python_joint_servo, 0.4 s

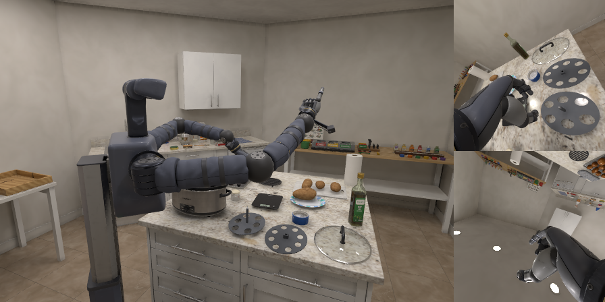R joints 95 25 -70 57 -6 12 -67, 793 -97 694, 55 23 81, 40 78 -49, 45, tips 15 6 125, 15 87 125, 6 44 74, -10 40 66, -22 39 60. L joints 107 49 -109 105 77 -51 39, 583 174 285, 0 0 -100, -92 40 0, 36, tips 16 -25 124, 23 -76 125, 6 -76 125, -10 -40 65, -21 -39 59. Torso joints 867. Base. Camera 11 -1037 715, 35 91 -22, 93 -36 0
right.servo_j([1.650, 0.440, -1.227, 1.002, -0.104, 0.207, -1.172])
right.gripper.move(0.045)
right.move_thumb(0.015, 0.006, 0.125)
right.move_index(0.015, 0.087, 0.125)
right.move_middle(0.006, 0.044, 0.074)
right.move_ring(-0.010, 0.040, 0.066)
right.move_little(-0.022, 0.039, 0.060)
left.servo_j([1.873, 0.857, -1.895, 1.825, 1.347, -0.894, 0.680])
left.gripper.move(0.036)
left.move_thumb(0.016, -0.025, 0.124)
left.move_index(0.023, -0.076, 0.125)
left.move_middle(0.006, -0.076, 0.125)
left.move_ring(-0.010, -0.040, 0.065)
left.move_little(-0.021, -0.039, 0.059)
torso.move(0.867)
base.move(0.000, 0.000, 0.000)

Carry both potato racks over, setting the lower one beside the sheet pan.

right.servo_j([1.569, 0.389, -1.247, 0.953, 0.093, 0.003, -0.949])
right.gripper.move(0.027)
right.move_thumb(0.016, 0.022, 0.123)
right.move_index(0.016, 0.071, 0.124)
right.move_middle(0.006, 0.044, 0.071)
right.move_ring(-0.010, 0.040, 0.063)
right.move_little(-0.021, 0.039, 0.057)
left.servo_j([1.761, 0.834, -1.911, 1.767, 1.439, -0.731, 0.366])
left.gripper.move(0.033)
left.move_thumb(0.015, -0.027, 0.124)
left.move_index(0.023, -0.071, 0.125)
left.move_middle(0.006, -0.073, 0.125)
